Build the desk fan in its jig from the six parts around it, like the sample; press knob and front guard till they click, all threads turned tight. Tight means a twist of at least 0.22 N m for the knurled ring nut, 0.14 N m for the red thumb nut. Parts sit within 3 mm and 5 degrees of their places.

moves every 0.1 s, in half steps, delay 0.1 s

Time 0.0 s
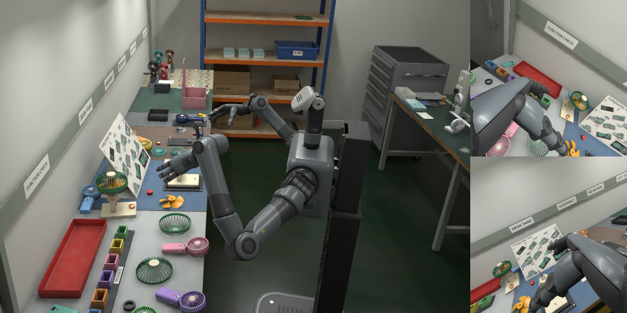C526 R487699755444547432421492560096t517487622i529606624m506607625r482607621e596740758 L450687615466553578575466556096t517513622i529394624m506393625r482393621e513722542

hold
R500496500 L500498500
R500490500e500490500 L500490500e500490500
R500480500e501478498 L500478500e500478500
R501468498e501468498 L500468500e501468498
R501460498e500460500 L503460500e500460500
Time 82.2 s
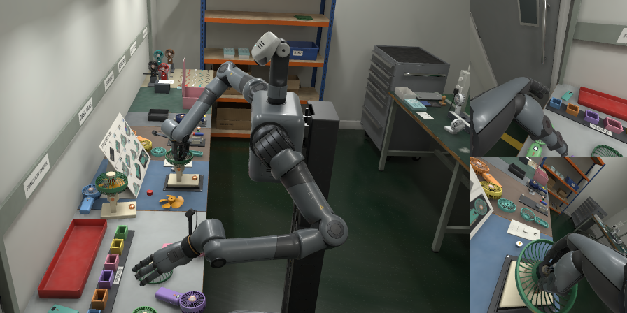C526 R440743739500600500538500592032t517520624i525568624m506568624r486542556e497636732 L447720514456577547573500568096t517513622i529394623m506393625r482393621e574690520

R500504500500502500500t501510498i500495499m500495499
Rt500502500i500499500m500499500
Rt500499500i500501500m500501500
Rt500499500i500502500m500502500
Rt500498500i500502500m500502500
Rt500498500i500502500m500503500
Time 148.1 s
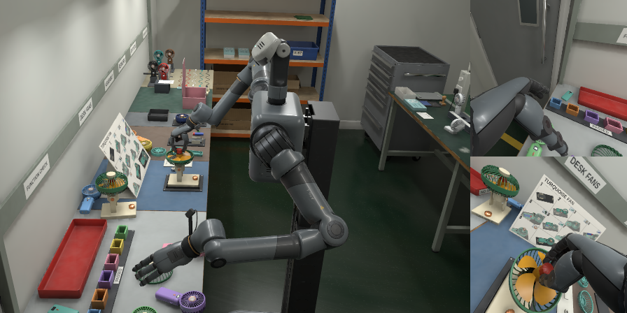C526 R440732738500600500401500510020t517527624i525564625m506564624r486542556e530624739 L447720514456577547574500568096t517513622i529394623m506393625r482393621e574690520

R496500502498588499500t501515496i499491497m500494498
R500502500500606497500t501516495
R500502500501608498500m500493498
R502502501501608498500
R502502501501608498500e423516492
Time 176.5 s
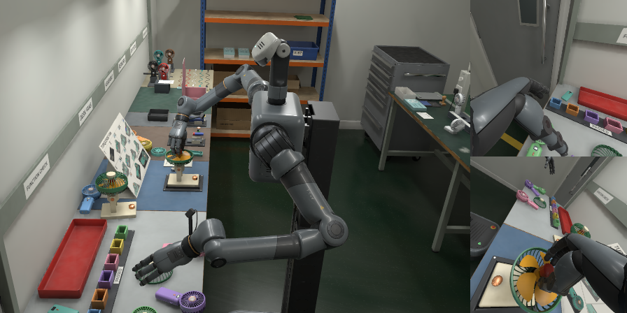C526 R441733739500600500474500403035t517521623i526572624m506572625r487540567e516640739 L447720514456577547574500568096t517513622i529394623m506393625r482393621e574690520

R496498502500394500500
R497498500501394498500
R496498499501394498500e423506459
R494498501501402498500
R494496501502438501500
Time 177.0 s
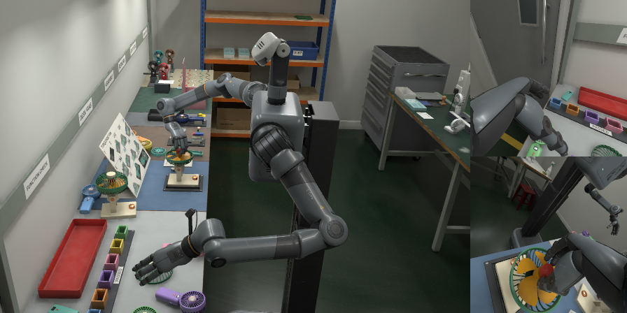C526 R441733739500600499566500425035t517521623i526572624m506572625r487540567e495648731 L447720514456577547573500568096t517513622i529394623m506393625r482393621e574690520

R498498499500476500500
hold
hold
R497500500502502501500t500502501i500499501m500497500
Rt500504501i500497501m500494500
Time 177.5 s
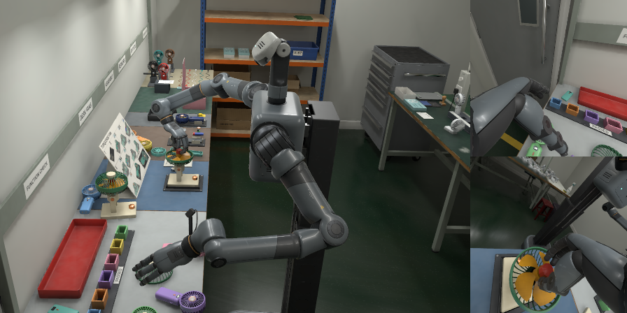C526 R440732739500600499579500439035t517521623i526572624m506572625r487540567e491647728 L447720514456577547574500568096t517513622i529394623m506393625r482393621e574690520

R498500499500502500500t500505500i500496500
R500500500500504500500t500506500i499494500m500494500
Rt500506500i499494500m500494500
R502500501500502500500t500505500i500495500m500494500
Rt500501499i500498499m500499499
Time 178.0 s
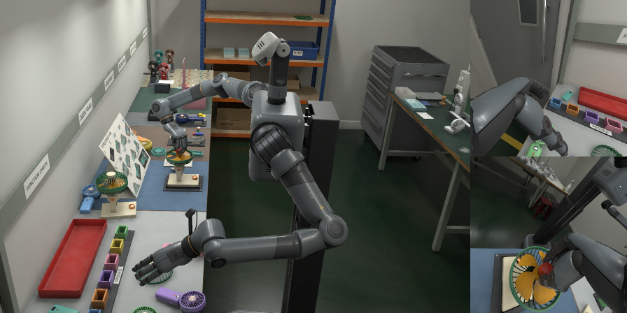C526 R440732739500600500578500437022t517527624i525566625m506565625r487540567e491647729 L447720514456577547574500568096t517513622i529394623m506393625r482393621e574690520

R500500500500502500500t501507498i500497499m500497498r500500499
Rt502514496i500494498m500494497r500500497
R500500500500510500500t502518495i499492498m500492497
R501500498500546500500r500500497
R501500498500584500500r500500497
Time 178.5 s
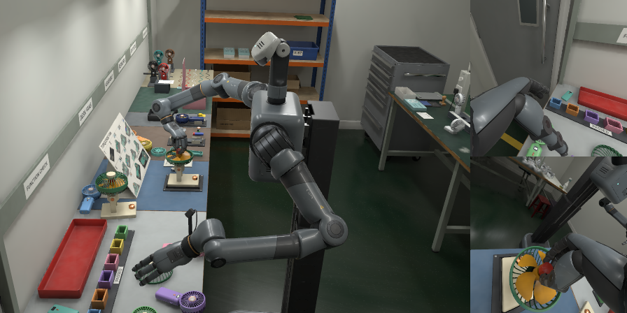C526 R440733739500600500573500431019t517528623i525565625m506564625r487541564e492648729 L447720514456577547574500568096t517513622i529394623m506393625r482393621e574690520

R501500498500602500500r500500497
R501500498499606502500r500500497
R501500498497606500500
R501500498497606500500r500501497
R500500497500606500500
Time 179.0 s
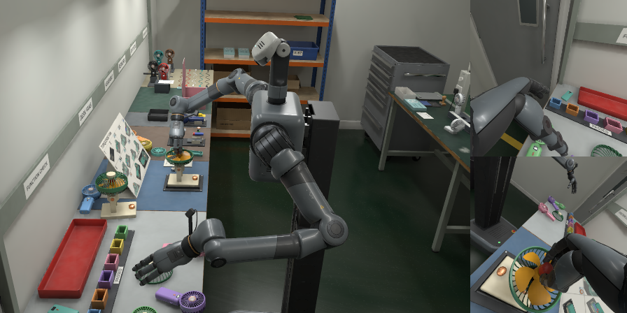C526 R440733739500600500487500401019t516528623i525565625m506564625r487541560e508644737 L447720514456577547574500568096t517513622i529394623m506393625r482393621e574690520

R500500497500606500500
R500500497499606502500r500501498
R500500497499606502500
R500500497500606500500
R497500498502606501500
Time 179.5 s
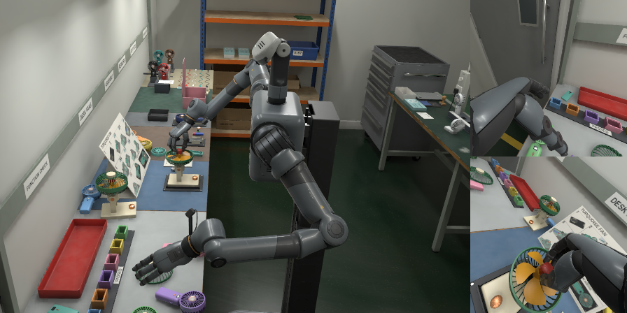C526 R440733739500600499415500448019t516528623i525565625m506564625r487542557e527631740 L447720514456577547574500568096t517513622i529394623m506393625r482393621e574690520

R497500498502606501500
R497500498501606498500
R496500499501606498500
R497502500501606498500
R497502500501606498500e458528503
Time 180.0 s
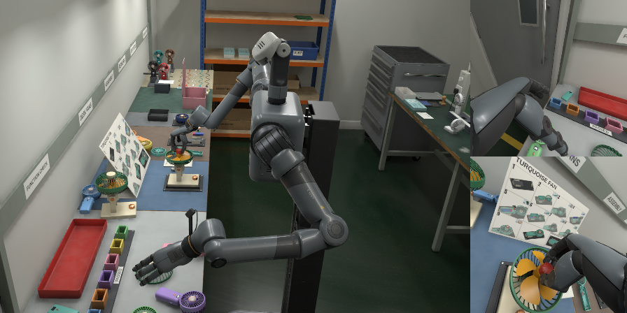C526 R440733739500600499414500552019t516528623i525565625m506564625r486542557e530627739 L447720514456577547573500568096t517513622i529394623m506393625r482393621e574690520

R496502499501606498500
R496500499501606498500
R497502500501606498500
R497502500501606498500
R497500500501600498500
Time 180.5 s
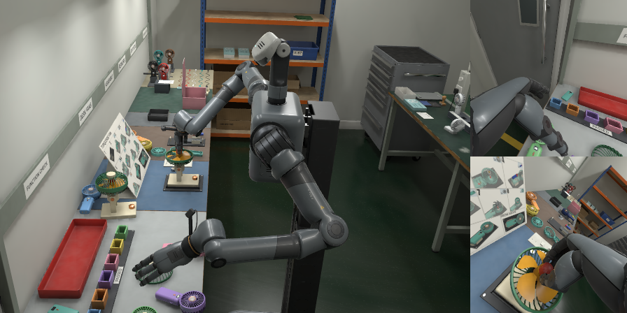C526 R440733739499600499496501600019t516528623i525564625m506564624r486542557e517636739 L447720514456577547573500568096t517513622i529394623m506393625r482393621e574690520

R497500500500576497500
R497500500500550497500
R497500500501536498500
R497500500500534500500e475506491
R497500500500534500500
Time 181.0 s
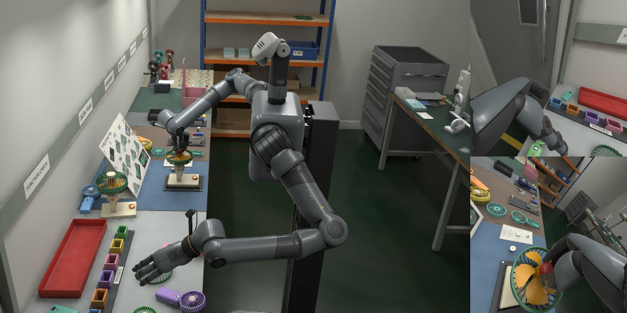C526 R440733739500600500551500586019t516528623i525564625m506564625r486542557e506644736 L447720514456577547573500568096t517513622i529394623m506393625r482393621e574690520

R497500500500532500500
R498500499500520500500
hold
hold
R499500502t503512497i500494498m500494498
Rt501504499i500498499m500498499
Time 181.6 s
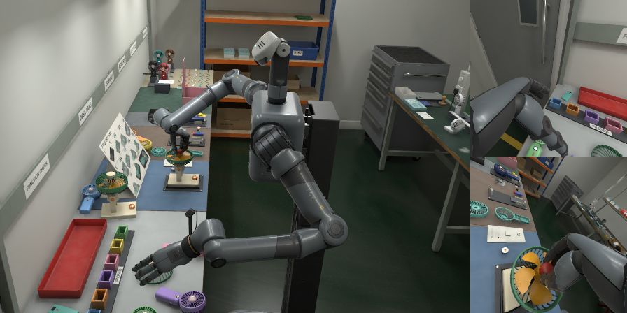C526 R440733739500600500566500575019t516528623i525565625m506564625r486542557e502645735 L447720514456577547574500568096t517513622i529394623m506393625r482393621e574689520

R499500502500498500500t500499500i500501500m500501500
R499500502500490500500t500499500i500501500m500501500
R499500502500456500500t500498500i500502500m500502500
R500502500500416500500t500498500i500502500m500502500
R501500498500398500500t500494500i501506500m500506500r500499502
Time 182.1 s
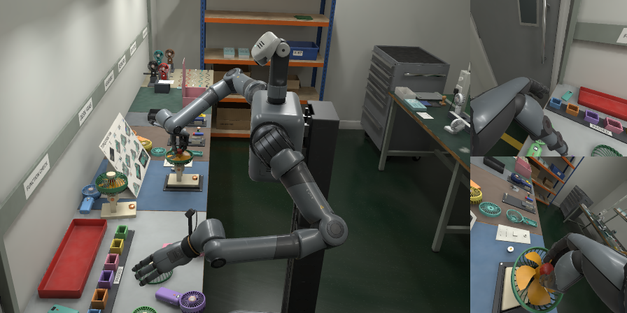C526 R439733739500600500548500588024t516526624i525567624m506567625r486542557e504644736 L447720514456577547574500568096t517513622i529394623m506393625r482393621e574689520

R502500497500394500500t500494500m500507499r500499505
R502500497499392502500t501496500m500505500r500498506
R501500498499392502500t501499500r500499506
R501500498499394502500r500499505
R501500498499394502500r500500504
